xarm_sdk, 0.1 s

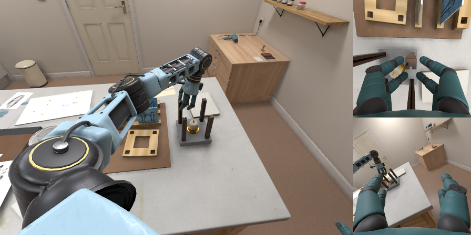R 425 -168 246, 72 68 -16, 57 -70 -43, 112, tips 19 -66 131, 19 66 131, -19 66 131, -19 -66 131. L 539 433 140, -20 14 -97, 62 79 -2, 30, tips 19 22 131, 19 -24 131, -19 -16 129, -19 17 130. Base. Head 45 45. Camera 111 58 622, 50 50 -70, 70 -71 0
right.set_servo_cartesian([424.8, -168.3, 245.9, -110.3, -62.8, -28.3])
right.set_gripper_position(850)
right.move_thumb(18.6, -65.8, 131.2)
right.move_index(18.6, 65.7, 131.2)
right.move_middle(-18.6, 65.7, 131.2)
right.move_ring(-18.6, -65.7, 131.2)
left.set_servo_cartesian([539.3, 433.2, 139.8, -179.1, -13.9, 141.7])
left.set_gripper_position(227)
left.move_thumb(18.9, 22.3, 130.6)
left.move_index(18.6, -23.7, 130.7)
left.move_middle(-18.6, -16.0, 129.2)
left.move_ring(-18.6, 16.7, 129.5)
base.move(0.0, 0.0, 0.0)
head.move(44.7, 44.6)

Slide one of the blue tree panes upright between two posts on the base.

right.set_servo_cartesian([424.8, -168.4, 245.8, -110.2, -62.8, -28.5])
left.set_servo_cartesian([538.8, 433.0, 142.1, -179.1, -13.9, 141.7])
left.move_thumb(18.9, 23.6, 130.5)
left.move_index(18.6, -22.8, 130.9)
left.move_middle(-18.6, -21.8, 130.5)
left.move_ring(-18.6, 21.5, 130.8)
base.move(0.0, 0.2, 0.0)
head.move(44.6, 44.6)
